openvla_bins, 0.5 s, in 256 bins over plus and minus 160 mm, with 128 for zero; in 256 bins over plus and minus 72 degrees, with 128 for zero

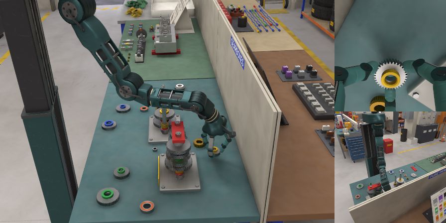R 188 156 1455, 4 86 50, -99 12 -12, 43, tips 0 -29 152, 26 15 152, -26 15 152. Base. Camera 914, -4 -87 -50

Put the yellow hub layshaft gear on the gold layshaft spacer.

81 70 148 128 112 119 49 128 128 128 128 128 128 128 128 128 128 128 128
